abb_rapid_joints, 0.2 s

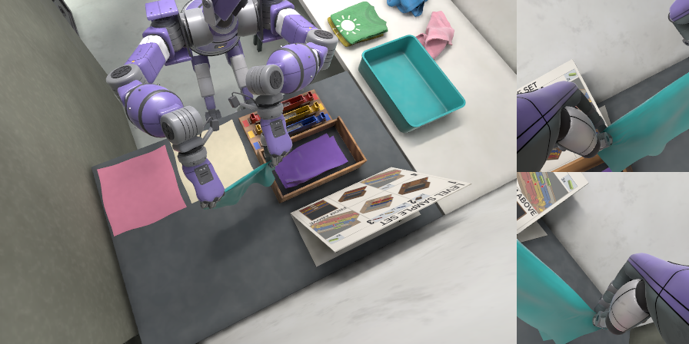R joints 150 30 -82 61 73 -74 10, 739 -203 230, 20 -21 -96, 95 29 14, 0, tips 14 37 125, 17 50 125, 7 45 63, -10 43 55. L joints 147 13 -76 73 62 -89 68, 673 -16 219, 16 -11 -98, -98 -15 -14, 0, tips 17 -46 122, 17 -60 124, 7 -45 63, -10 -43 56. Torso joints 209. Base. Camera 916 -158 933, -29 13 -95, 31 95 4
T_ROB_R: MoveAbsJ [150.4,30.3,-82.2,60.8,73.1,-74.2,10.4], vmax, fine, tool0;
T_ROB_R: g_MoveTo 0.0;
T_ROB_R: Set_thumb [13.5,37.0,124.5];
T_ROB_R: Set_index [16.8,50.3,125.2];
T_ROB_R: Set_middle [6.5,44.8,62.8];
T_ROB_R: Set_ring [-10.2,43.2,55.4];
T_ROB_L: MoveAbsJ [147.4,12.5,-75.7,72.8,62.1,-89.1,68.1], vmax, fine, tool0;
T_ROB_L: g_MoveTo 0.0;
T_ROB_L: Set_thumb [17.5,-46.2,122.4];
T_ROB_L: Set_index [17.2,-59.6,124.3];
T_ROB_L: Set_middle [6.5,-44.6,63.0];
T_ROB_L: Set_ring [-10.0,-42.9,55.7];
Set_torso [208.7];
Set_base [0.0,0.0,0.0];

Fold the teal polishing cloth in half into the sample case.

T_ROB_R: MoveAbsJ [150.7,30.1,-82.4,64.0,72.0,-75.6,14.4], vmax, fine, tool0;
T_ROB_R: Set_thumb [17.6,61.1,115.0];
T_ROB_R: Set_index [21.6,27.2,113.4];
T_ROB_R: Set_middle [6.5,44.6,63.4];
T_ROB_R: Set_ring [-10.2,43.0,55.5];
T_ROB_L: MoveAbsJ [146.9,15.9,-74.9,76.8,62.6,-89.6,67.8], vmax, fine, tool0;
T_ROB_L: Set_thumb [18.8,-68.6,109.8];
T_ROB_L: Set_index [20.2,-35.1,112.9];
T_ROB_L: Set_middle [6.6,-44.7,62.9];
T_ROB_L: Set_ring [-10.0,-42.9,55.6];
Set_base [0.3,-0.1,0.0];
